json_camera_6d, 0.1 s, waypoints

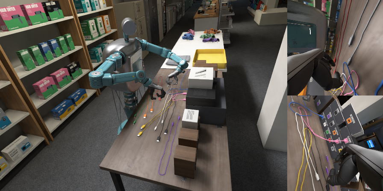R 106 29 1200, 16 95 27, 98 -18 5, 18, tips 17 24 106, 17 70 108, 6 43 74. L 263 -95 1562, -4 99 -11, 97 2 -23, 12, tips 17 -28 106, 17 -66 108, 7 -44 74. Base. Camera 830, -12 -84 -52
{"right": {"position": [0.106, 0.029, 1.200], "rotation": [-0.098, -0.253, 0.963, 0.983, -0.175, 0.054], "gripper": 0.018, "thumb": [0.017, 0.024, 0.106], "index": [0.017, 0.070, 0.108], "middle": [0.006, 0.043, 0.074]}, "left": {"position": [0.263, -0.095, 1.562], "rotation": [0.230, 0.114, 0.966, 0.972, 0.016, -0.233], "gripper": 0.012, "thumb": [0.017, -0.028, 0.106], "index": [0.017, -0.066, 0.108], "middle": [0.007, -0.044, 0.074]}, "base": [0.000, 0.000, 0.000]}

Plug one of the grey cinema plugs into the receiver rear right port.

{"right": {"position": [0.106, 0.029, 1.200], "rotation": [-0.102, -0.250, 0.963, 0.983, -0.175, 0.059], "gripper": 0.018, "thumb": [0.017, 0.024, 0.107], "index": [0.017, 0.069, 0.108], "middle": [0.006, 0.043, 0.073]}, "left": {"position": [0.249, -0.090, 1.576], "rotation": [0.315, 0.117, 0.942, 0.943, 0.077, -0.325], "gripper": 0.012, "thumb": [0.018, -0.028, 0.106], "index": [0.018, -0.066, 0.108], "middle": [0.007, -0.044, 0.074]}, "base": [0.000, 0.000, 0.000]}
